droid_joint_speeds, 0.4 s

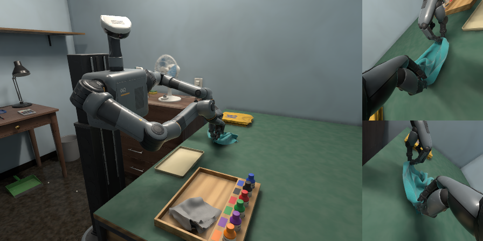R joints 60 1 -67 84 42 -63 22, 456 280 63, 0 0 -100, 39 92 0, 0, tips 18 34 123, 24 52 123, 6 47 124, -14 43 56. L joints -47 77 29 123 89 -43 -18, 406 448 63, 0 -1 -100, -90 43 0, 0, tips 18 -43 121, 24 -57 125, 6 -55 123, -14 -43 57. Torso joints 595. Base. Camera 729 -790 536, -39 86 -33, 91 41 0

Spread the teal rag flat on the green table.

[0.01, 0.01, 0.02, 0.02, 0.01, -0.02, 0.00, 1.00, 0.000, 0.000, 0.000, 0.000, 0.000, 0.000, 0.000, 0.000, 0.000, 0.000, 0.000, 0.000, -0.01, -0.01, 0.05, 0.01, 0.01, -0.03, 0.01, 1.00, 0.000, 0.000, 0.000, 0.000, 0.000, 0.000, 0.000, 0.000, 0.000, 0.000, 0.000, 0.000, 0.003, 0.000, 0.000, 0.000]
